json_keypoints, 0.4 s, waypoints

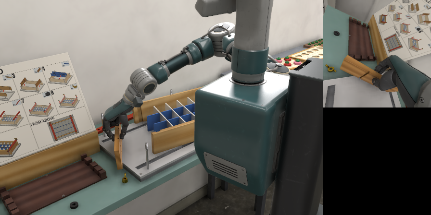R 530 -13 73, 0 -2 -100, 73 68 -1, 12, tips 14 33 124, 22 59 126, 3 61 125, -10 40 66, -22 39 60. Base. Camera -253 630 660, 60 -67 -43, -76 -65 -3
{"arm": {"points": [529.8, -11.0, 193.4, 518.6, -23.9, 73.5, 541.6, -2.3, 73.2], "thumb": [13.9, 33.4, 124.3], "index": [21.9, 59.1, 126.1], "middle": [3.4, 60.8, 125.3], "ring": [-9.9, 40.0, 66.3], "little": [-21.6, 39.3, 59.8]}, "base": [0.0, 0.0, 0.000]}

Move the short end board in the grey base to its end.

{"arm": {"points": [524.4, -16.2, 189.3, 521.4, -20.4, 68.9, 536.6, -7.5, 69.8], "thumb": [14.7, 46.9, 120.2], "index": [21.1, 51.4, 123.1], "middle": [3.1, 56.0, 122.7], "ring": [-9.9, 40.2, 65.8], "little": [-21.0, 39.5, 59.4]}, "base": [0.0, 0.1, 0.000]}
